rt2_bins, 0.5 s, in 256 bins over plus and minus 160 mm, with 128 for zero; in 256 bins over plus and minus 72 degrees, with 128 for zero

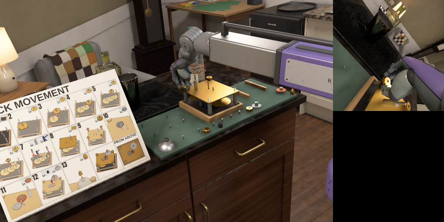R 745 375 101, 8 -20 -98, 91 42 -1, 23, tips 15 29 122, 24 67 123, 6 67 123, -9 32 78, -18 32 70. Base. Camera -411 626 599, 88 -13 -45, -21 -97 -12

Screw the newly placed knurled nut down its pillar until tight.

0 128 128 128 128 128 114 245 129 140 124 127 124 127 128 122 126 128 128 126 129 127 126 128 128 128
